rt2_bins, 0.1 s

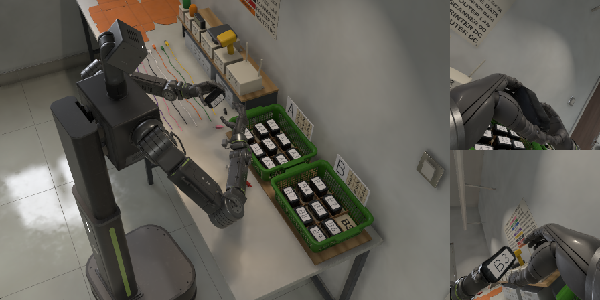R 467 -47 1058, 1 100 -1, 80 0 60, 60, tips 13 5 105, 18 77 106, 3 78 105, -11 78 102, -23 76 91. L 461 45 1072, 2 -100 0, -93 -2 -36, 79, tips 13 8 104, 18 -83 104, 4 -84 105, -10 -83 102, -23 -76 91. Base. Camera -399 -1187 2370, 41 55 -73, 81 -59 1

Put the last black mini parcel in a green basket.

0 128 130 128 125 110 125 54 128 128 128 128 128 128 128 128 128 128 128 128 128 128 128 129 123 128 130 145 130 52 128 128 128 128 128 128 128 128 128 128 128 128 128 128 128 128 128 128
